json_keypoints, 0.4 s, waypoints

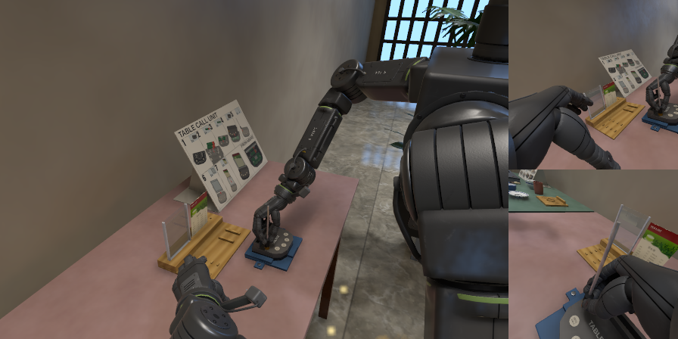R 409 -81 64, -25 36 -90, 83 56 0, 6, tips 12 31 104, 20 49 105, 5 49 105, -8 36 47, -18 35 43. L 379 196 182, 9 -61 -78, -86 35 -36, 81, tips 13 10 103, 18 -89 104, 3 -89 105, -11 -90 102, -24 -88 86. Base. Camera 121 520 630, 43 -77 -47, -88 -48 0
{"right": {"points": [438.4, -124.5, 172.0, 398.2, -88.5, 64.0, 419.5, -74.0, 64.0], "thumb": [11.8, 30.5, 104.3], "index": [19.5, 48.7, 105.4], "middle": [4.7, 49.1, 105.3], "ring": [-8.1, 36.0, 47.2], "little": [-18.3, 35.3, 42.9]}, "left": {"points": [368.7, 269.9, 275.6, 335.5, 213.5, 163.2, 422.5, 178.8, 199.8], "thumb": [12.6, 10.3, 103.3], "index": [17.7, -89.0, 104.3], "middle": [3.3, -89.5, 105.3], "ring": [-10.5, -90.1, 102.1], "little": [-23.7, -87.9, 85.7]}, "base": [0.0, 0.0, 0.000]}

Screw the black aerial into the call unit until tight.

{"right": {"points": [403.9, -134.1, 170.8, 396.6, -81.3, 62.8, 416.6, -82.6, 62.7], "thumb": [14.1, 45.6, 98.8], "index": [18.1, 40.9, 102.6], "middle": [4.6, 42.1, 101.4], "ring": [-8.2, 35.2, 47.8], "little": [-18.1, 35.4, 43.0]}, "left": {"points": [368.8, 269.9, 275.6, 335.5, 213.6, 163.2, 422.5, 178.8, 199.9]}}
